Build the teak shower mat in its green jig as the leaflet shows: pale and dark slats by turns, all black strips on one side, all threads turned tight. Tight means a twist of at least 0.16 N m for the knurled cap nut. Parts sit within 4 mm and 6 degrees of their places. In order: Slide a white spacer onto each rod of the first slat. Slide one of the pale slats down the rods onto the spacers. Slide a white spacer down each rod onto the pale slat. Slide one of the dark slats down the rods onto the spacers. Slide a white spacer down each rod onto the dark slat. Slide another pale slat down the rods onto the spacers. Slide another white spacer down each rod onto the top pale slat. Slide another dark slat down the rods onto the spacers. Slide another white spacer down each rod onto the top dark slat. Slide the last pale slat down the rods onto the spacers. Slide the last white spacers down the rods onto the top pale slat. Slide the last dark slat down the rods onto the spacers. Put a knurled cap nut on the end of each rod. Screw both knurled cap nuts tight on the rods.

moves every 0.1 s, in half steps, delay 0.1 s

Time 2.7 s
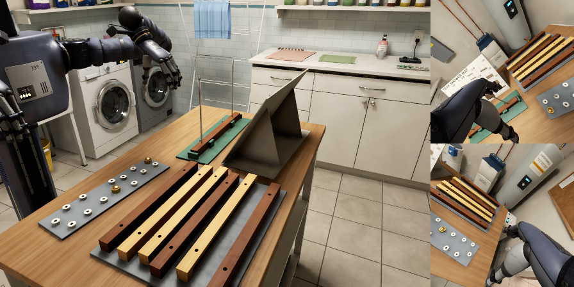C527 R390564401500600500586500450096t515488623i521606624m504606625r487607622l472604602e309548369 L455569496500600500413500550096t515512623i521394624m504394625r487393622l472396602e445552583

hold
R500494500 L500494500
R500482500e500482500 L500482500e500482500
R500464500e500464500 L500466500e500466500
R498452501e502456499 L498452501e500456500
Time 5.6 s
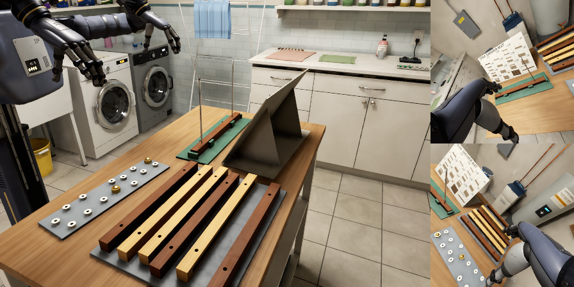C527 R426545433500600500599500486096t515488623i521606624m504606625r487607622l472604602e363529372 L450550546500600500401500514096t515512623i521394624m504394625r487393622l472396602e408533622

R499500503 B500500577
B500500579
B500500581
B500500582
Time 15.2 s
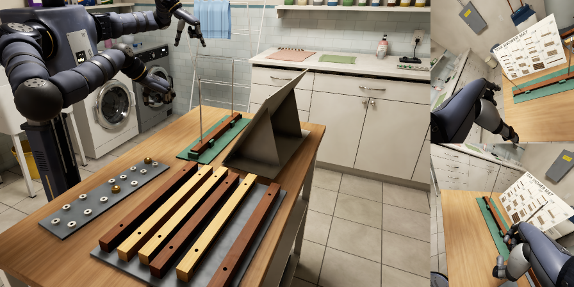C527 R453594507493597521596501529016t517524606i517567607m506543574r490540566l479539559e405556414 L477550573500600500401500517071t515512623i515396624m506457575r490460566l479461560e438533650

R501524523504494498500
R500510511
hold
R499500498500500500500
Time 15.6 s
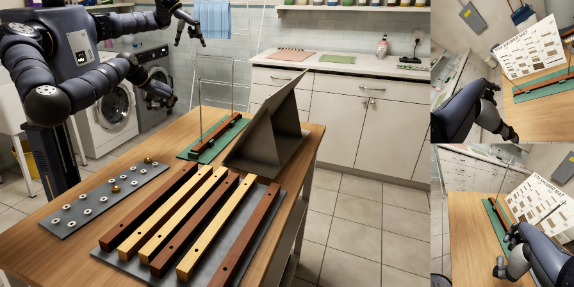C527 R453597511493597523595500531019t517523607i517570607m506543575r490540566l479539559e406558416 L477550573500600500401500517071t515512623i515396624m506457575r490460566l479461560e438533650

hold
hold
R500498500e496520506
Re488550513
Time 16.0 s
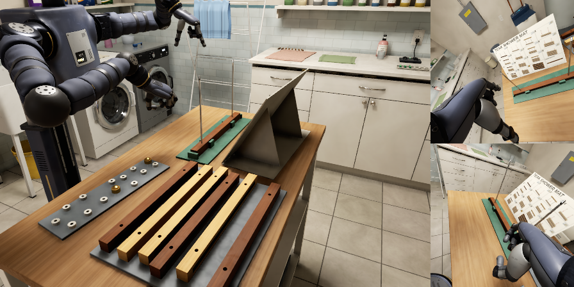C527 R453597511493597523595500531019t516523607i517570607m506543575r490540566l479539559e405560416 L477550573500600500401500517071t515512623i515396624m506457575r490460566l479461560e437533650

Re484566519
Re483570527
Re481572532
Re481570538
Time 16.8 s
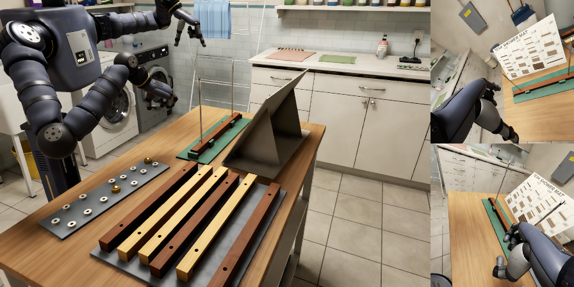C527 R453597511492597523595500531019t517523607i517570607m506543575r490540566l479539559e397591432 L477550573500600500401500516071t515512623i515396624m506457575r490460566l479461560e438533650

Re479562569
Re485546558
hold
hold
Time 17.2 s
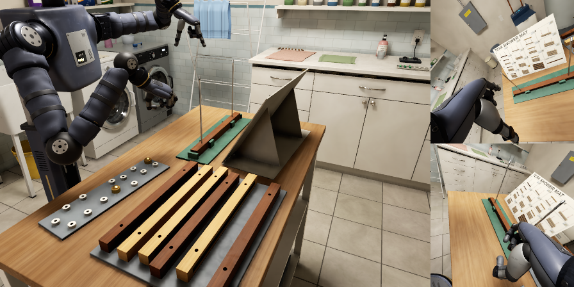C527 R453597511492597523595500531019t517523607i517570607m506543575r490540566l479539559e394600443 L477550573500600500401500517071t515512623i515396624m506457575r490460566l479461560e438533650

hold
R496502491 L497508486498504501500t500495501i500506501
R490506480 L490518471496508502500t500488501i500512501
R479510463503502501500 L484532450497512503500t500487501i500512500
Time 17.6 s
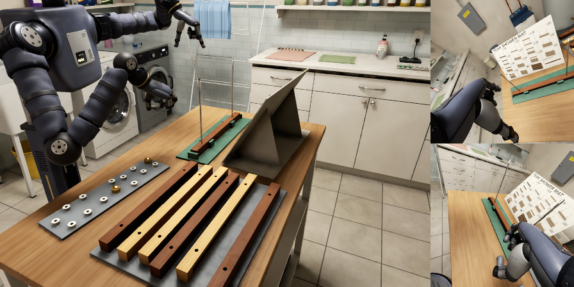C527 R452598509493597523595500531019t517523607i517570607m506543575r490540566l479539559e392600441 L476552570499600499402499520062t515507624i515403626m506457575r490460566l479461560e439534649

R469514446504506500500 L479544429495518504500t500489498
R464518433504506500500 L477554417493522505500t500490492i500509488
R460518430503506501500 L475556413492522506500t500487484i500512482
R459518431503506501500e405482453 L476554415492522506500t501489485i501510484
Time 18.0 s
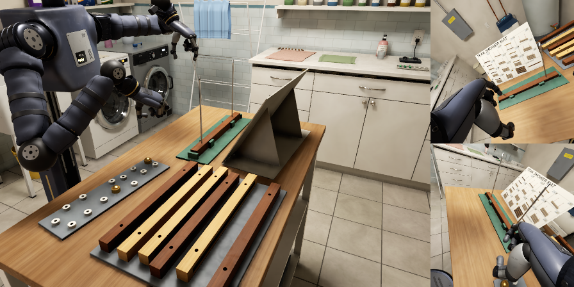C527 R445601495493596526596499527019t517523607i517570607m506543575r490540566l479539559e375599430 L471563552495600495406497534037t516490617i516419615m506457575r490460566l479461560e446540640

R459520431503506501500e398476457 L476556415492522506500t501489490i501509493
R460520430503506501500e398466457 L476556415492522506500t500498498i500501500
R460520428504506500500e399460464 L476556415492524506500t500490497i501509497m500500497r500499498l500500498
R460520428504506500500e398456473 L476556415492524506500t500496499i500504499m500500499r500499500l500501500
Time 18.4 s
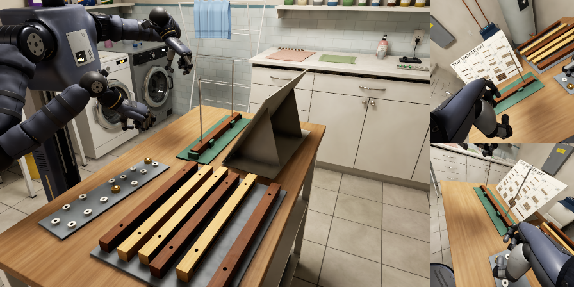C527 R436605479494596529597499522019t517523607i517570607m506543575r490540566l479539559e352592421 L466576533488599491414495551024t516481607i516427608m506457574r490460566l479461559e452549629

R460520428503506501500e403456484 L476556415492522506500r500500501l500500501
R460520430503506503500e407460495 L476556415492522506500i500499501m500500502l500500501
R460520430503506503500e415470509 L476556415492522506500t500496499i501507498m500500499r500500499l500499499
R460520428503506501500 L476556415492522506500t500499500i500500501m500500501r500500499l501500500
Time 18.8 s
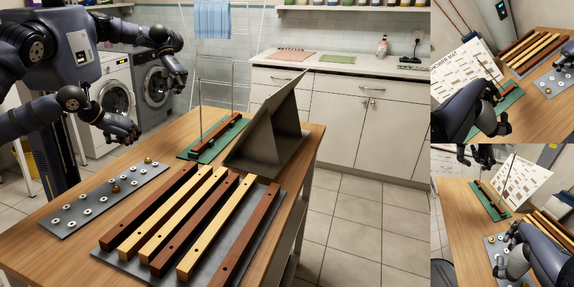C527 R427609464495595532598499518019t517523607i517570607m506543575r490540566l479539559e331583420 L460588514482598488424494565017t516476606i517431607m506457574r490460566l478461559e455558615

R458520429503506501500 L476556415492522506500r501500500e504538440
R459520431503506501500 L476556415492522506500r500500501l500500501e501534439
R460520430503506501500 L478556416491522504500e496536439
R460520430503506503500 L478556414489522505500e493536436
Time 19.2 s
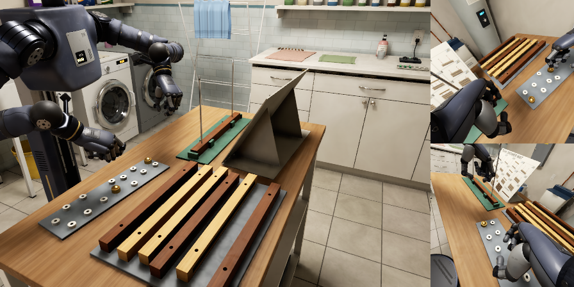C527 R418614448496594534599499513019t517523607i517570607m506543575r490540566l479539559e317580427 L454601495475596486437495578018t516476606i517430608m506457575r490460566l479461560e455566601

R460520430503506503500 L478558414492522506500t500501500
R460520430504506500500 L478558414492522506500
R462518433504506500500 L478554416492520506500
R469514446503506501500 L480548426492518506500
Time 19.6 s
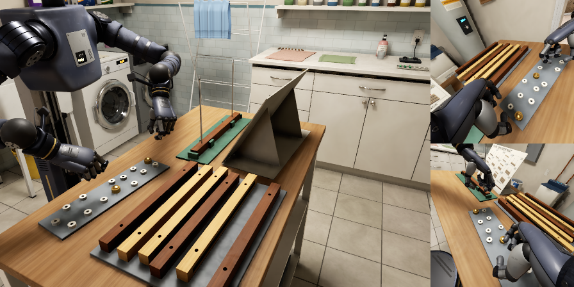C527 R409618432498592538600499508019t517523607i517570607m506543575r490540566l479539559e310579432 L449613475468593485452497588018t516477606i517430608m506457575r490460566l478461560e452573585

R476512458 L484540440493516503500
R484508472501502502500 L490528459494510502500
R491504484 L496516476496506502500
R495502493 L498508490
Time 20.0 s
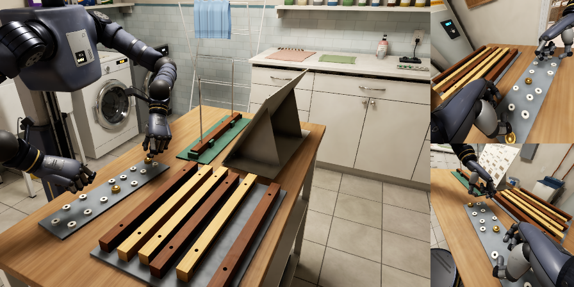C527 R405620425498592539600500506019t517523607i517570607m506543575r490540566l479539559e309579433 L446620465464592485460500592019t516477606i517430608m506457575r490460566l478461560e449576575

hold
R500500500
hold
hold
R502512506 L497512497
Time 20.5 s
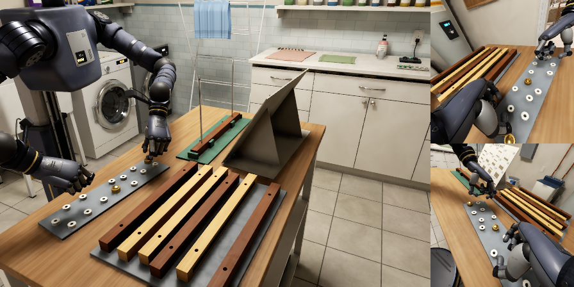C527 R405620425498592539600500506019t517523607i517570607m506543575r490540566l479539559e309579433 L446620465464592484460500592019t516477606i517430608m506457575r490460566l478461560e449576575

R502526510 L493526492
R504542516 L487542488
R505550517 L484550487
R503548514500502500500 L489548489e486514486
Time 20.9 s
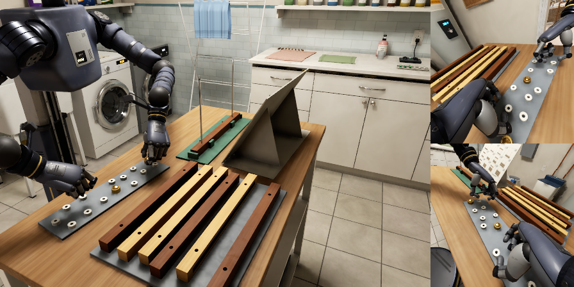C527 R406627428497592539600500506019t517523607i517570607m506543575r490540566l479539559e310581435 L443627463464592484460500592019t516477606i517430608m506457575r490460566l478461560e446580572

R504538509 L493540492
R500528506 L497528497
R499518503 L498518501
R500508500
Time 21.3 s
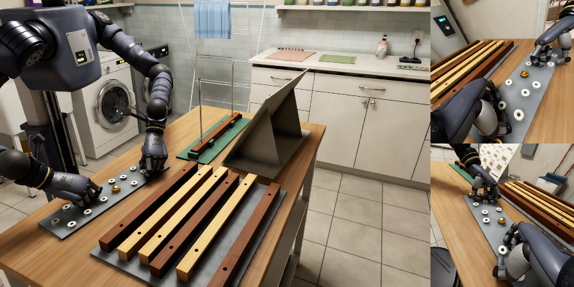C527 R406635429498592539600500505019t517523606i517570607m506543575r490540566l479539559e310584437 L442635461464592484460500592019t516477606i517430608m506457575r490460566l478461560e444582571

hold
L500506500
Lt501500501i500499500
hold
R500502500 L500502500
R503500501 L500500500
Ri499501501
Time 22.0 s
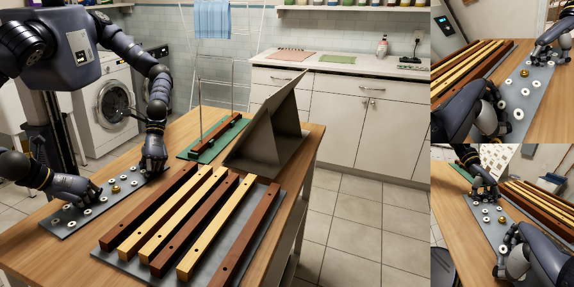C527 R406635429498592539600500505019t517523606i517570607m506543575r490540566l479539559e311584437 L442635461464592484460500592018t517476606i517429608m506457575r490460566l478461560e444582571

R500500500
L500500500
Rt500501501
Rt500504500i500496500 Lt500496500i500504500
Rt501505500i501495500 Lt500495500i500505500
Ri501495500 Li501505500
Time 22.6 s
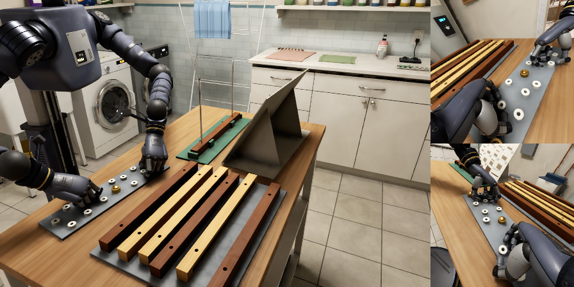C527 R406635429498592539600500505016t517525607i517569608m506543575r490540566l479539559e311584437 L442635461464592484460500592016t518475607i517431608m506457575r490460566l478461560e444582571

Ri501495500 Li501505500
Ri501495500 Li501505500
Rt499502500i500495500 Lt500499500i500505500
Rt499503500i500495500 Lt500497500i500505500
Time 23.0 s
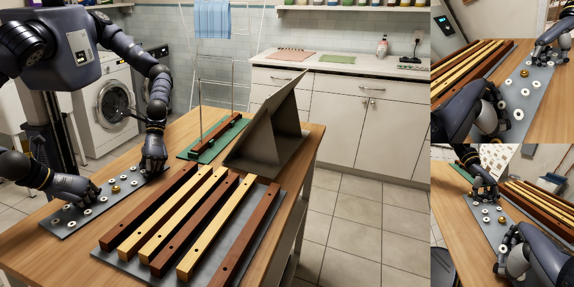C527 R406635429498592539600500505010t518528606i518563608m506543575r490540566l479539559e311584437 L442635461464592484460500592009t518471607i518437608m506457575r490460566l478461560e444582571

Rt499504500i500495500 Lt500496500i500505500
Rt500501499i500498498m500500499 Lt500500499i500501499
Rt500504498i501495497m500500497r500500497l500500498 Lt500498498i501503497m500500499r500500499l501500499
Rt501507496i502493495 Lt500495497i501506496m500500497r500500497l501500497
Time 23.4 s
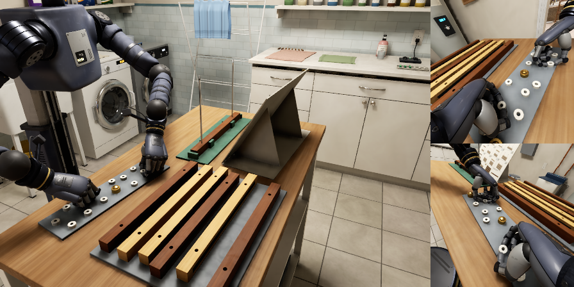C527 R406635429498592539600500505008t517529607i518561608m506543574r490540566l479539559e311584437 L442635461464592484460500592007t517470607i518439608m506457575r490460566l478461560e444582571

Rt500504498i501495497m500500497r500500497l501500497 Lt501493497i502507497
R501498502t500502499i501496498m500500497r500500497 L500498500i501507497m500500497r500500497l501500497
R501488502t499500499i500496498m500500497l501500498 L500484500t500493497i501509496m500500497r500500497l501500497
R500476500m500500497r500500497l500500498 L501466502m500500497r500500497
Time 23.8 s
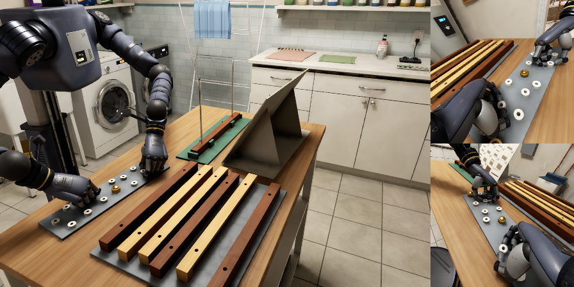C527 R406634429498592539600500505006t518531606i518561608m506543570r490540562l479539556e310583436 L442634461464592484460500592006t518469606i518439608m506457571r490460563l479461557e444581571

R503460503m500500497l500500498 L503448512500502500500m500500497r500500497l500500498
R507448508t500501499m500500497r500501498l500501498 L504436526m500500497r500500497l500500498
R518444518 L506436552500504500500
R532444530 L511440575m500500497r500499498l500499498e530472574
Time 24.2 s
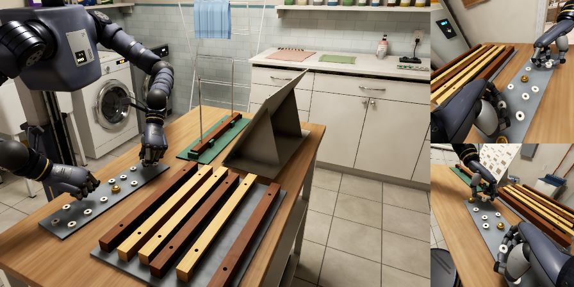C527 R408625431498592539600500505007t518530606i518561608m506543566r490540559l479540553e310581434 L443622465464592485461500592006t518469607i518439608m506457567r490460559l479461554e449577578

R546446539 L515444589500504500500
R554450547m500501500r500501499 L516448593501506502500
R555452549 L518446590m500499498r500499499l500499499
R555452549 L522442586
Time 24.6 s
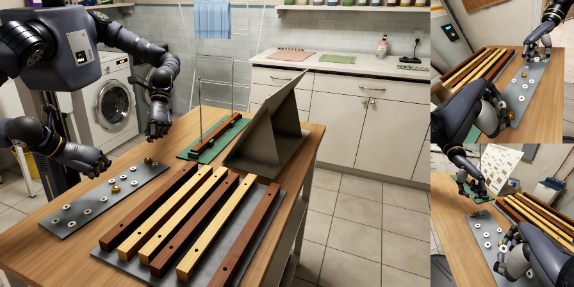C527 R418613440498592539600500506007t518530606i518561608m506544565r490541559l479541553e318580426 L446610485464592486464500593006t518469607i518439608m506457565r490459558l479460552e453571597

R555452549 L527438582500498500500
R555452549 L534434577500494500500m500499499r499499499l500499499
R555452549r499501499 L539430573501492502500
R555452549 L543428569501490502500e500452558
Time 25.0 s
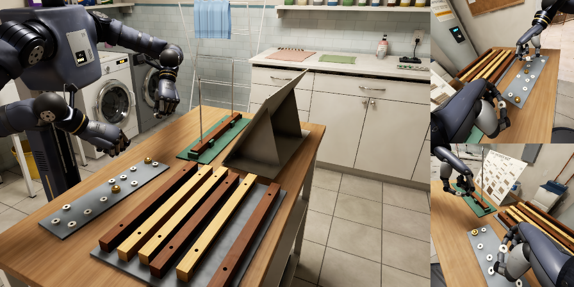C527 R430603451497592539600500506008t518530606i518561608m506544566r490541558l479541553e333577415 L452596502465592484461501592006t518469607i518439608m506455563r490458556l478458551e453563613

R555452549t500502499m500500499l500501499 L547428563501488502500
R555452549t500503499i501495498m500500498r500501499 L548426560501486502500
R552452548t499504498l500501499e590484476 L548430560502486499500
R551454546t499505498i501493497r500501499l500500499e595516500 L548432560502486499500
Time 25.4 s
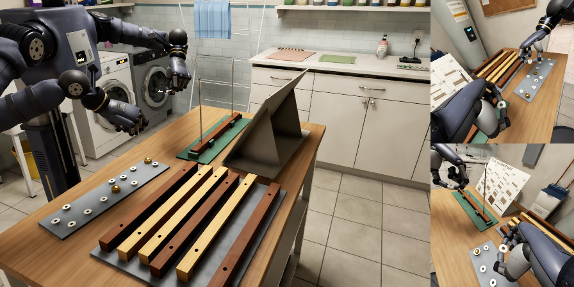C527 R442592461497592538600501506007t518530606i518561608m506544564r490542557l478542552e352570406 L463580516466592481452500588006t518469607i518439608m506455562r490458556l478458551e452554625

R554454547t499503498i501494497m500501499e603532514 L554436562501486502500
R555452549t500501499i501496498e609528522 L559442564500486500500
R555450551t500500499 L565450569500488500500
R555450551m500499501r500500501l501500501 L568458571500490500500
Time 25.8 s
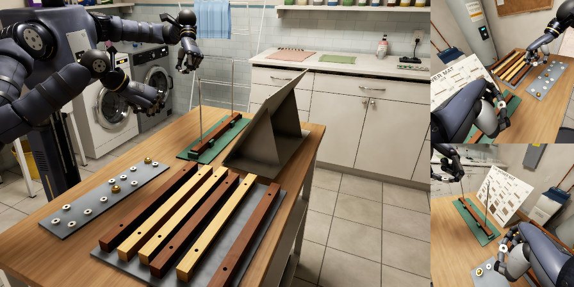C527 R454582472497592539600500505007t518531606i518561608m506545563r490543557l478541551e376576411 L475566530469592478443500582006t518469607i518439608m506455562r490458556l478458551e449547633

R555452549m500499502 L571466573500490500500
R555452549t499501499r500499501 L573472572500490500500
R555452549 L575482571500492500500
R555452549 L575488573500494500500
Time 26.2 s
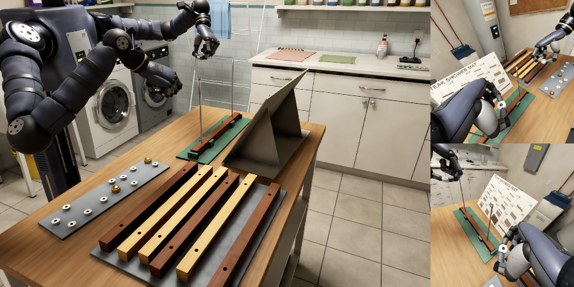C527 R466571483497592539600500506007t518530606i518561608m506544565r490542558l478541552e399575419 L491559546470592475437501577006t518469607i518439608m506455562r490458556l478458551e447544637

R555452549 L577492572503494501500e499488503
R554452547 L579494571502494499500e503486497
R557462539 L577496568500494500500e512484487
R560474530 L576500559500496500500
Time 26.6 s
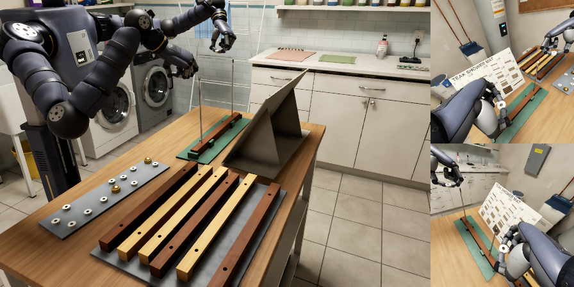C527 R479561493497592539600500506007t518530606i518561608m506544565r490542558l478541552e416569430 L509557562471592474433500574006t518469607i518439608m506455562r490458556l478458551e448542636

R557492513t500502499 L573510531502496499500
R549508499t500503499i501495498m500500499r500501499 L564520498
R536512492t500502499i501496498l500500499 L546518481
R520508492t499501499i500496498 L527512480
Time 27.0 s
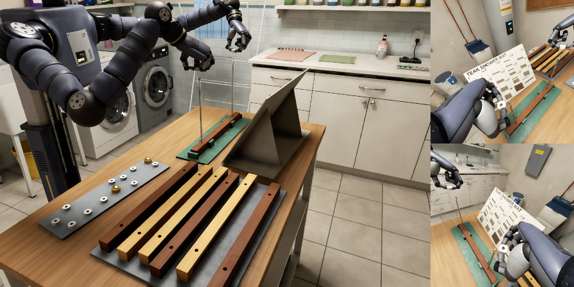C527 R491560496497592539600501506007t518531606i518561608m506544564r490543557l478541552e421567434 L524560567471592473432500573006t518469607i518439608m506455562r490458556l478458551e454540626

R507504497 L511506489
Rl501500501
Rt500501499m500500501r500499501
hold
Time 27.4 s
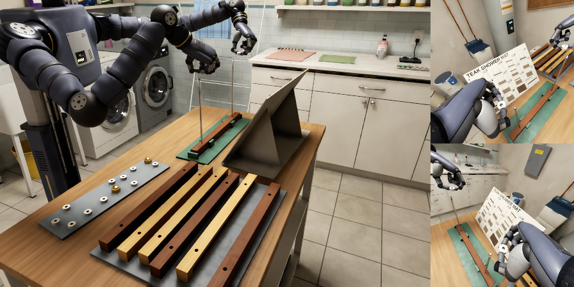C527 R493561495498592539600500506007t517530606i518561608m506544564r490543557l478541552e421567434 L526561566471592473432500573006t518469607i518439608m506455562r490458556l478458551e455540624

hold
hold
hold
hold
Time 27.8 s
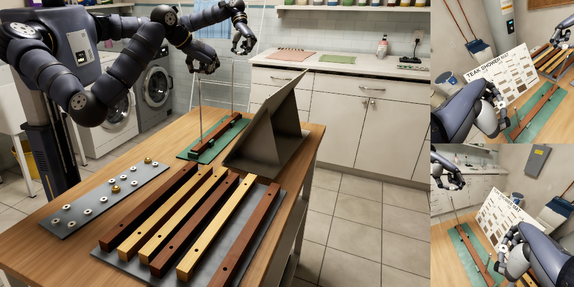C527 R493561495498592539600500505007t518530606i518561608m506544565r490542558l479541553e421567434 L527561565471592474431500573006t518469607i518439608m506455562r490458556l478458551e455540624

R493502509 L489504494
R488506518 L478506488
R484512524 L472510485
R484514524 L472512485
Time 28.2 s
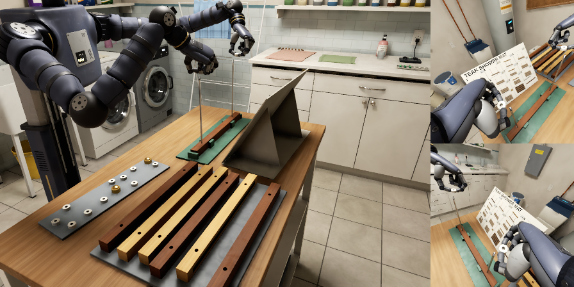C527 R491563498498592539600500505007t518530606i518561608m506544565r490542558l479541553e421569435 L523562563472592474431500573006t518469607i518439608m506455562r490458556l478458551e453542627

R489514515 L481514491
R496512506 L494512496
R500510500 L499510498
R502508499 L499508498
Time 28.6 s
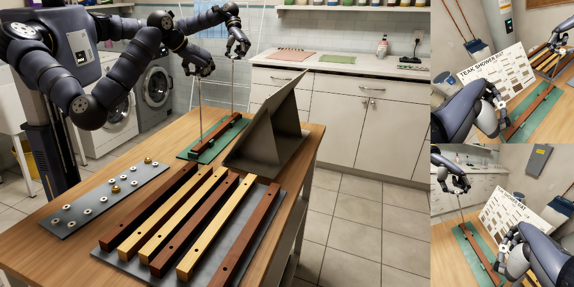C527 R489565501498592539600500505007t518530606i518561608m506544565r490542558l479541553e420570436 L520565562471592474431500573006t518469607i518439608m506455562r490458556l478458551e452544629

L500504500
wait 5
L499498498
hold
hold
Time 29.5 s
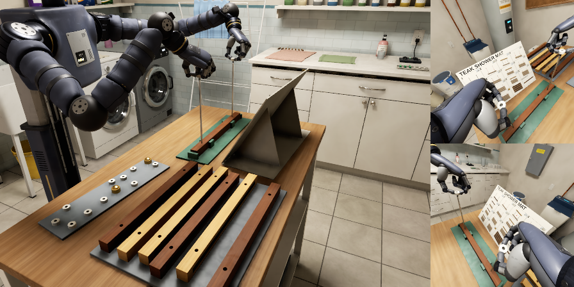C527 R489566501498592539600500505007t518530606i518561608m506544565r490542558l479541553e420571436 L520566562471592474431500573006t518469607i518439608m506455562r490458556l478458551e452544629

hold
R497508499 L500508500
R497520499 L500520500
R500540500 L500540500
R500556500 L499556498
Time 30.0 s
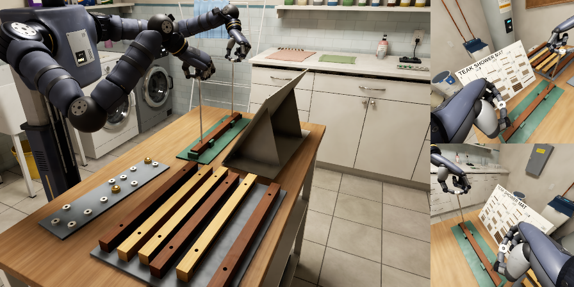C527 R489569501498592539600500505007t518530606i518561608m506544565r490542558l479541553e418573435 L520569562471592474432500573006t518469607i518439608m506455562r490458556l478458551e452547629

R500570500 L499570498e490524508
R499574498 L500574500e490528506
R499576498 L498576501e490534502
R499576498 L499576498e492534497
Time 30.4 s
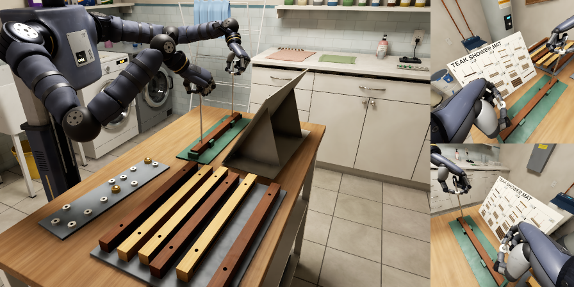C527 R489584501498592539600500506007t518530606i518561608m506544565r490542558l479541553e411581435 L520584562471592474432500573006t518469607i518439608m506455562r490458556l478458551e450553630

R498578501 L500576500499500498500e492532497
R500578500t499501499 L500578500
R499576498 L499578498
R499576498 L499576498
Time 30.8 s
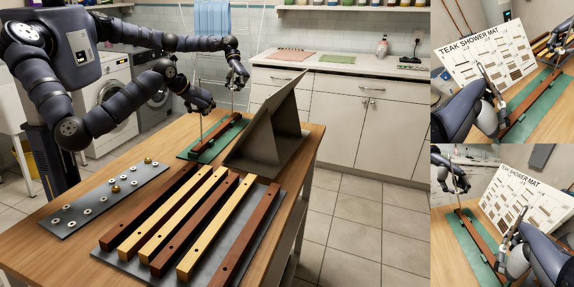C527 R489602501498592539600500506007t518530606i518561608m506544565r490542558l479541553e405588435 L520602562472592473432500573006t518469607i518439608m506455562r490458556l478458551e448561628

R500576500 L500576500
R498576501i501496498 L500576500
R500570500 L500570500
R500562500 L499560498
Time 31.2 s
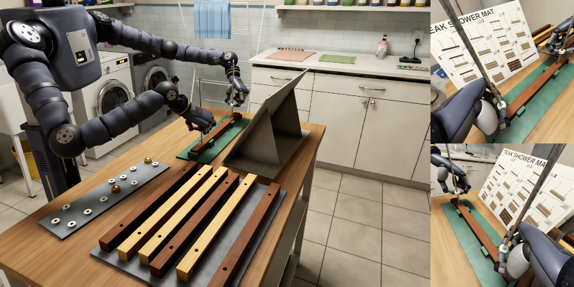C527 R489619501498592539600500506007t518531606i518561608m506544565r490542558l479541553e400593437 L520619562472592473432500573006t518469607i518439608m506455562r490458556l478458551e447568625

R499544498 L500544500
R499526498 L500526500
R500510500 L499512498
hold
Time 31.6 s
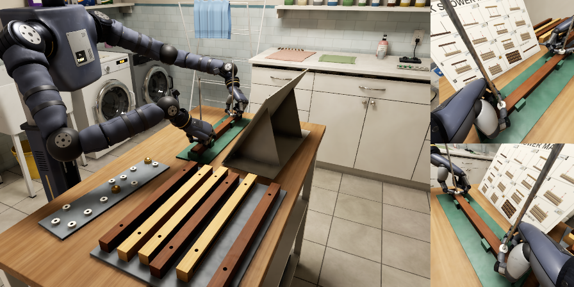C527 R489627501498592539600500506007t518530606i518561608m506544565r490542558l479541553e398595438 L520627562472592473432500573006t518469607i518439608m506455562r490458556l478458551e447571622

L500500500
R499500498
hold
hold
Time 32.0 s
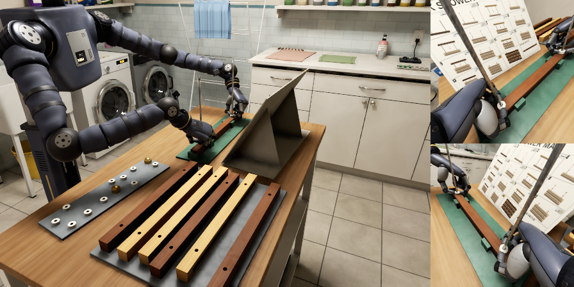C527 R489627501498592539600500505007t517531606i518561608m506544565r490542558l479541553e398595438 L520627562472592473432500573006t518469607i518439608m506455562r490458556l478458551e447571622

hold
R501500497
hold
hold
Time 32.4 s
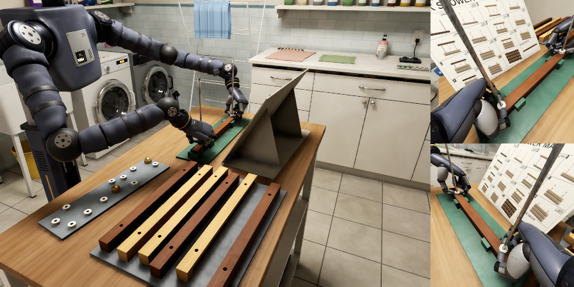C527 R489627500498592539600500506007t518530606i518561608m506544565r490542558l479541553e398595438 L520627562472592473432500573006t518469607i518439608m506455562r490458556l478458551e447571622

Ri500497499 Lt499495498i501507497r500499500
Rt499500500i500499500 Lt500498499i501503499r500499500
Rt500499500i500501500 Lt500501500i500499500r500501500
Rt500498500i500502500 Lt500503500i500498500r500501500
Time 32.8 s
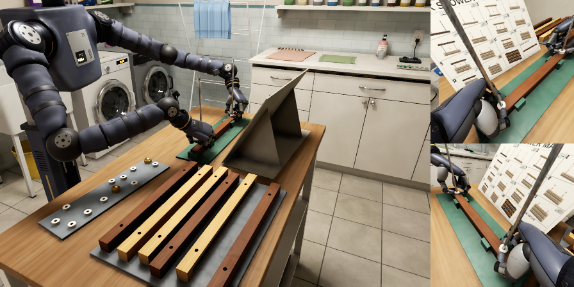C527 R489627500498592539600500505007t518530606i518561608m506544565r490542558l479541553e398595438 L520627562472592473432500573007t518469607i518439608m506455562r490457556l478458551e447571622

Rt500496501i500503499 Lt500504500i499496499
Rt500495500i500504499 Lt500505500i499496500
Rt499495500i499507500m500499504r500500502l500498502 Lt499507501i499492500m500501505r500500503l500502504
Rm500500506r500500504l500499504 Lt499505500m500502507r500501504l500501503
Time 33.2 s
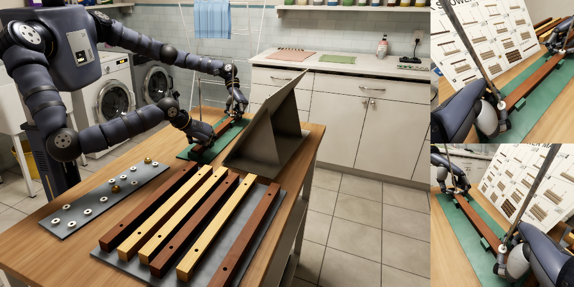C527 R489627500498592539600500505014t518525606i518565607m506544565r490542558l479541553e398595438 L520627562472592473432500573014t518474607i517435608m506455563r490458556l478458551e447571622

Rm500500506r500499504 Lt499504500m500501508r500501507l501502506
Rm500500505r500500503l500500503 Lt500500499m500500506l501500503
R499498498i500501500r500500502 L500498500m500500505r500501504l500500503
R500492494m500500502r500500502l500500502 L503492503r500500502l500500502
